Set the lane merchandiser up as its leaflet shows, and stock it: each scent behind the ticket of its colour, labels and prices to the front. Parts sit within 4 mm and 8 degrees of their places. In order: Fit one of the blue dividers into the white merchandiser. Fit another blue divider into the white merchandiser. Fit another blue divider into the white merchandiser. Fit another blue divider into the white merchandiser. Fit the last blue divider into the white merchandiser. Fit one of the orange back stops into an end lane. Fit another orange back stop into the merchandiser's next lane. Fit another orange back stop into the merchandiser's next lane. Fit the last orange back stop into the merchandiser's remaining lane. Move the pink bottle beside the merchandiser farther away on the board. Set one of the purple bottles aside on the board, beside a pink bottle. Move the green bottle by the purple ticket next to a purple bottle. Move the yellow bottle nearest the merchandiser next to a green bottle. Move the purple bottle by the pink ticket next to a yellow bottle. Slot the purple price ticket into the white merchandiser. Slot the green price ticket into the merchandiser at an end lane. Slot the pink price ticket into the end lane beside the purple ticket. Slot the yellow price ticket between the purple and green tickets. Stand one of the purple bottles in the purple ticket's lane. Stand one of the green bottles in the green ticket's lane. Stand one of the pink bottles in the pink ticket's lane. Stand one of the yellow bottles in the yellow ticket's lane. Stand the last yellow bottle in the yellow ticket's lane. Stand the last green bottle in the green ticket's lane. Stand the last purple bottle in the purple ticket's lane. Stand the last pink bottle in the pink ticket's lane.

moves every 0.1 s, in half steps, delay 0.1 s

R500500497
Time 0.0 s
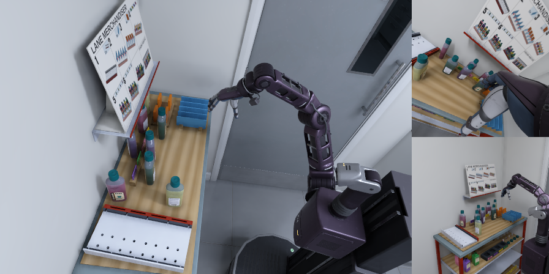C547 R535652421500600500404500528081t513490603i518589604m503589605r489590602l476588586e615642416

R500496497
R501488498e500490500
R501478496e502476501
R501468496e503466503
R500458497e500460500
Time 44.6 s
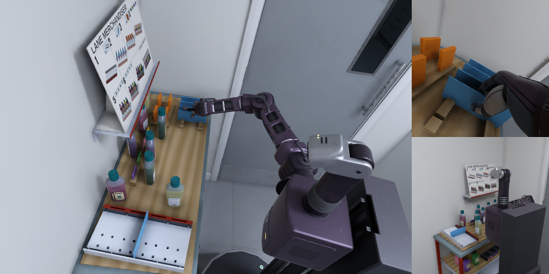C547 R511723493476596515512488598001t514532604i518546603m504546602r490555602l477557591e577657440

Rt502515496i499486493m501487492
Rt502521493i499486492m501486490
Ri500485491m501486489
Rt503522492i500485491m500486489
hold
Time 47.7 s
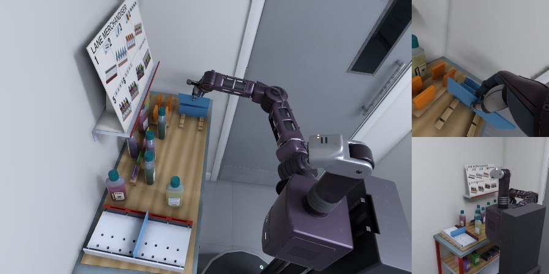C547 R510687489473596496502505600000t514528606i518539601m504539597r490555602l477557591e585647441

R479440438487470500500
R475460430493468499500
R473474426497466500500
R474482424497466500500
R474484424498468499500
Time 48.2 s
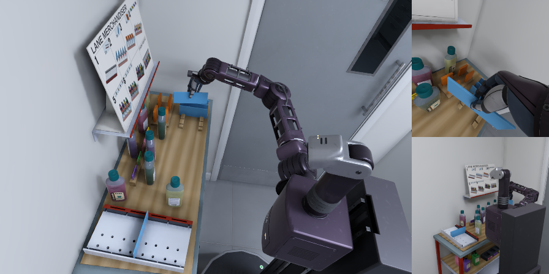C547 R504675472477595481474513596000t514528606i518538601m504538597r490555602l477557591e585644440

R473488423500468500500
R473492420500466500500
R473490420500466500500e491488498
R471486422499466502500
R470486420499466502500
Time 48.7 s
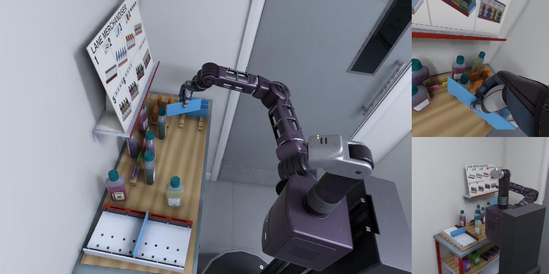C547 R497672451484596475447513584000t514528606i518538601m504538597r490555602l477557591e583641440

R468490419498466499500
R466492415498468499500
R466494412500468500500
R466494412500468500500e466482488
R466492412499470502500
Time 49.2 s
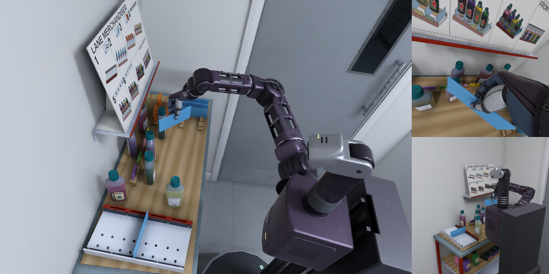C547 R488671429493595471424514563000t514528606i518538600m504538597r490555602l477557591e574638438

R466492409499474502500
R467494408500476500500
R469496409500476500500
R466498409500478500500e451484478
R465498411499480502500e449482474
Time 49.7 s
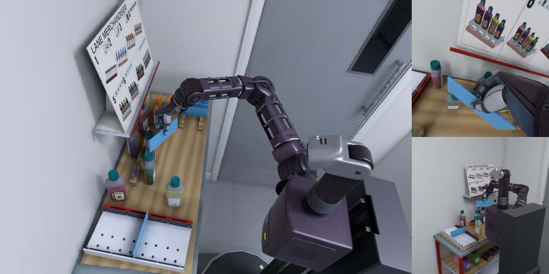C547 R479670405500595470411514544000t514528606i518538600m504538597r490555602l477557591e561634432

R463500413499482502500e447486469
R465502411500484500500e446490465
R466502409500484500500e445490463
R466502409500484500500
R466502412500484500500
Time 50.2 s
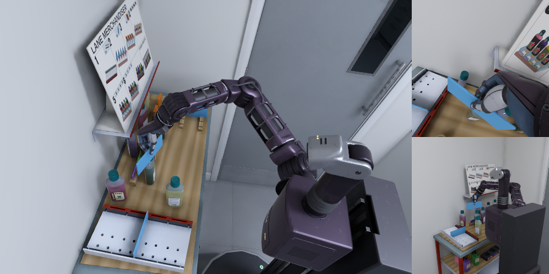C547 R470670382505595470405514529000t514528606i518538600m504538597r490555602l477557591e546630422

R466502412499484502500
R469502412499484502500
R469508412500484500500e451498446
R466514412500484500500e450502441
R465530419499488502500e452514445
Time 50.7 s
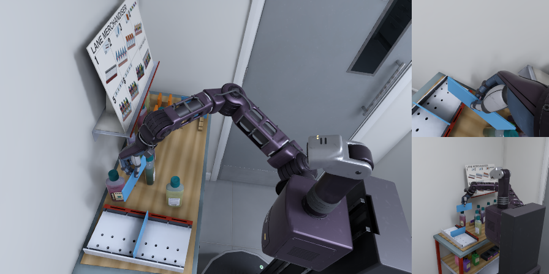C547 R460672359510595471402514514000t514528606i518538600m504538597r490555602l477557591e532631408

R466546431500490503500
R469562446500492503500
R475574458
R481586469500498500500
R484590476
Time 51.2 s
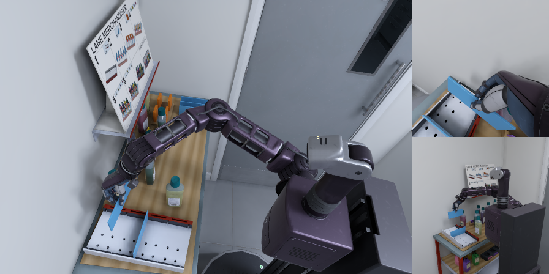C547 R452687344511595472401514507000t515528606i518538600m504538597r490555602l477557591e522641397

R488582483e484540482
R492572488
R494556492
R495546493
R498530496
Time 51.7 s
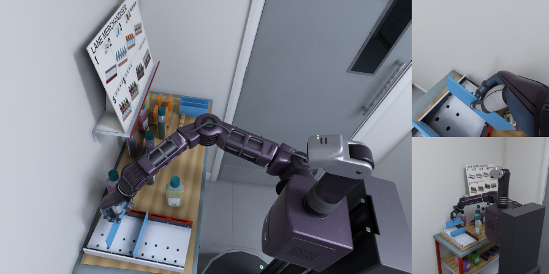C547 R449707340512595472401514506000t515528606i518538600m504538597r490555602l477557591e519651393

R501518498
hold
R501502498
R501500498
hold
hold
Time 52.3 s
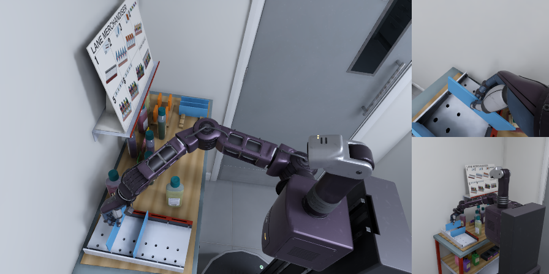C547 R449711340512595472401514506000t515528606i518538600m504538597r490555602l477557591e519652393

hold
R501500498
R501502498499498502500
R501508498499496502500
R501512498499496502500
R501514498499496502500
R503516497
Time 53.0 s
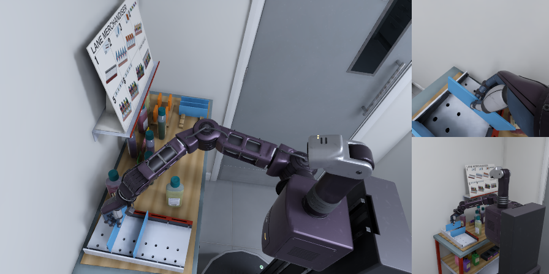C547 R449713341511595471401513504000t515528606i518538600m504538597r490555602l477557591e519654394

R503514497
R501508498
hold
R501500498
hold
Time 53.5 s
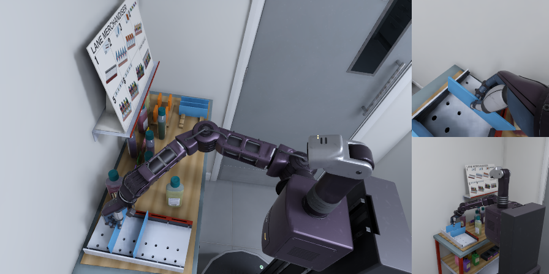C547 R449716341511595471401513503000t515528606i518538600m504538597r490555602l477557591e519656394

hold
R499498494
R498500493
R499500494
hold
R503500497
hold
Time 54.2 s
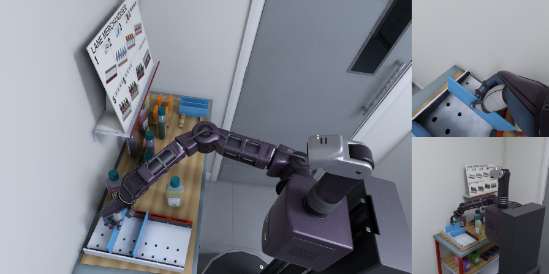C547 R448716340511595471401513503000t515528606i518538600m504538597r490555602l477557591e519656393

R503504497
R503506497
R500506497
hold
hold
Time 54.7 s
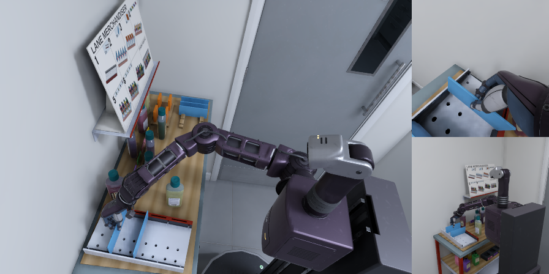C547 R448717340511595471401513503000t515528606i518538600m504538597r490555602l477557591e519657393

R503500497
hold
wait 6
R501502496
R501504496
R503508497
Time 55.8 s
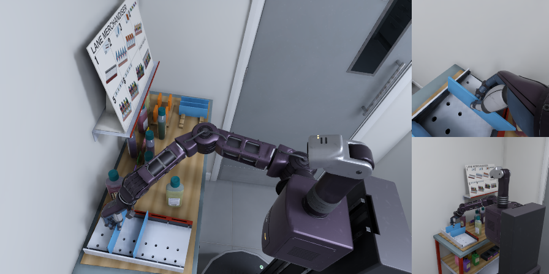C547 R448718340511595471401513503000t515528606i518538600m504538597r490555602l477557591e519657392

R503510497
R501510498
R501510498e498498496
R501506498e497494495
R501504498e498498496
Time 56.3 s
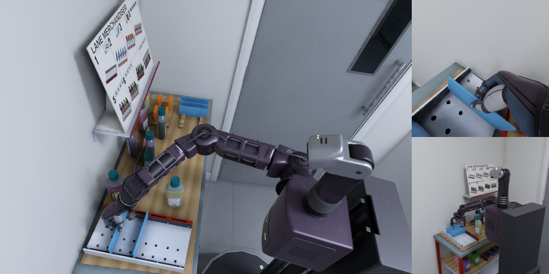C547 R448720340511595471401513503000t515528606i518538600m504538596r490555602l477557591e518657392

Re498506499
hold
hold
hold
Rt501519494i499499499m500500501
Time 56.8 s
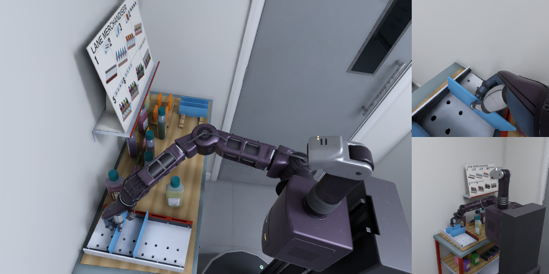C547 R448720340511595471401512503000t515527606i518538600m504537596r490555602l477557591e518658392

Rt500507499
Rt500499500i500501500m500501500r500501500l500501500
Rt500496500i501501500m500502499r500504500l500504500
Rt500494499i501504500m500504500r500506500l500506500
Rt499488498i502517503m500516505r500510500l500510500
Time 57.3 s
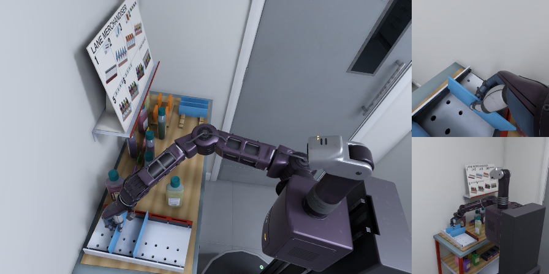C547 R448721340511595471401513503002t515525606i518540601m504539597r490557602l477559591e518658392

Rt498491498i501518504m500515507r500505500l500505500
Rt498496499i499513504m499513506r500499500l500499500
Rt499501500i498506502m499507504l500496500
Rm499504502
Rt500502500m500503501
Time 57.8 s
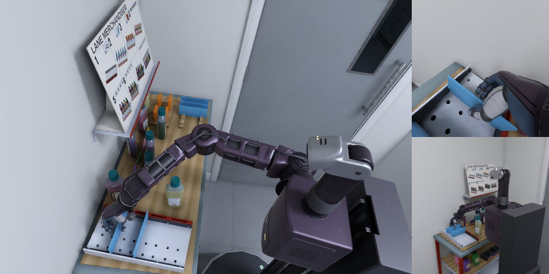C547 R448721340511595471401513503028t513517605i518558605m503557604r490561602l477563592e518658392

hold
Ri500501500
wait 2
R503492497
R503484497
R501470498
R501456498
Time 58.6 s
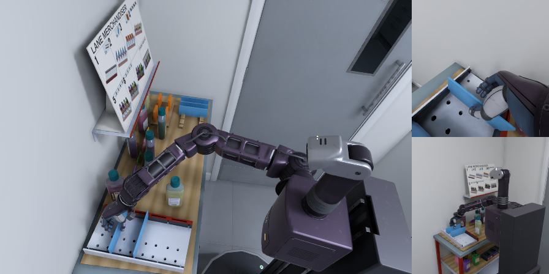C547 R448719340511595471401513503028t513519605i518560605m503559605r490560602l477562592e519656393

R504438501502500501500
R509426505503502503500
R521418509502508507500e517440527
R534414512502512510500e526432534
R547420521504518514500
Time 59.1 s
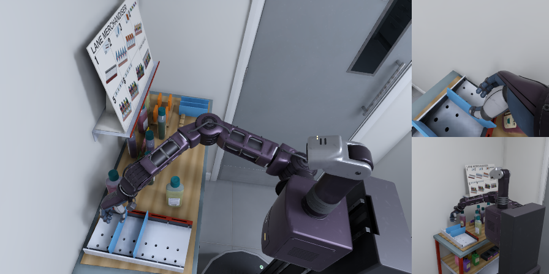C547 R451700342506596472401509507028t513519605i518560605m503559605r490560602l477562592e522643398

R551432524504520517500
R533458514503512513500
hold
hold
R500500497
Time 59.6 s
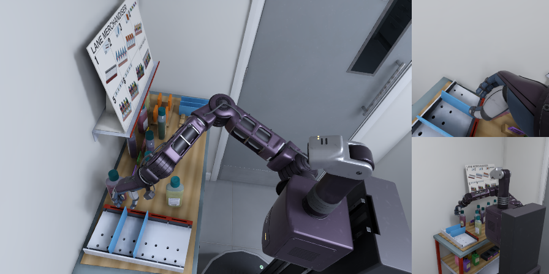C547 R459689346494596474402499517028t513519605i518560605m503559605r490560602l477562592e528636404

Rt500505500i500496500m500496500r500495500l500495500
R509494502502502501500t500511497i500495499m500498499
R512488507502504501500t500504500i500496500m500496500r500496500
R518480515502508504500t501511497i499495499m500497499
R526474524502510507500t502521492i499489497m500494498
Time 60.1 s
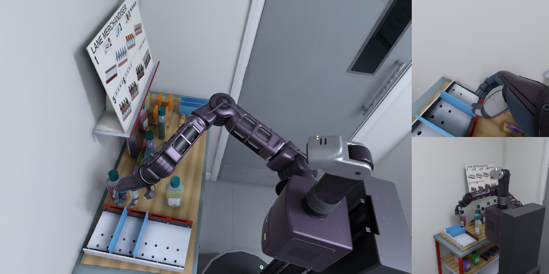C547 R460687347493597475402498519017t513526604i518555605m503556605r490555602l477558592e530634406

R535464539504514508500t500504499i500498500m500499500
R540458552502518510500t499490503i500504501m500501501e545472540
R541460563502518510500m500503502e551474545
R540468574502518507500t499490503e556484549
R533480582503520503500
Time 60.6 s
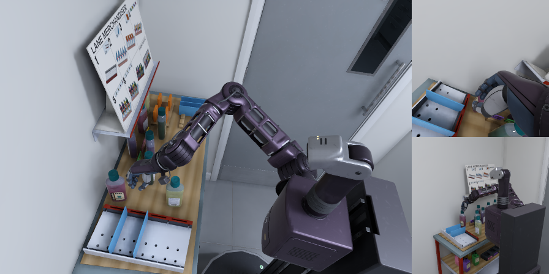C547 R469678361481596479406489533017t513525604i517555605m503555605r490555602l477557592e542628418

R529488584502520501500
R526492584500518500500
R528496588501516498500
R530498590501516498500e562510538
R528498591500516500500e563512534
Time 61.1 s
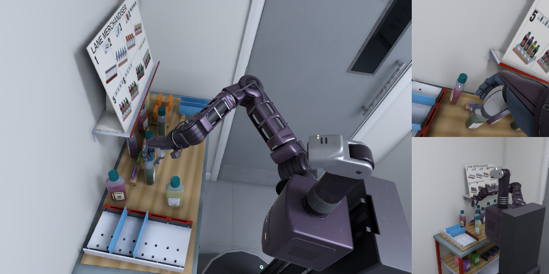C547 R477675386477596483413488549019t513523605i517555605m503555605r490555602l477557592e558631430

R527498590500518500500e560516531
R525500589501520498500e556520526
R524500587503520500500e552520522
R523500589503522500500e549520520
R526500591500524500500e546518517
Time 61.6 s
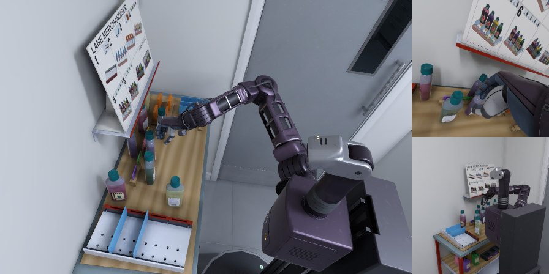C547 R483675410475596487423488563019t513523605i517555605m503555605r490555602l477557592e572636437

R527502593500526500500
R530502590500528500500
R531504588501528498500
R529506587503528500500
R528508588502532501500
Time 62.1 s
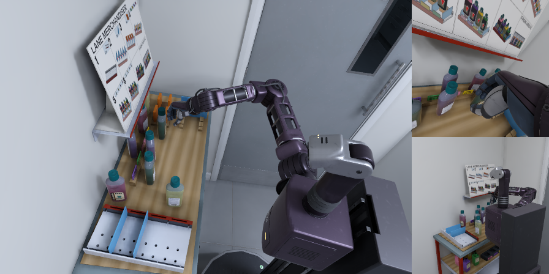C547 R491676436473596493441489580019t513523605i517555605m503555605r490555602l477557592e583642440

R528508588500534500500
R528510585501534498500e516506503
R530512582501534498500e513504500
R530510580502534501500e510506500
R532510584502536501500
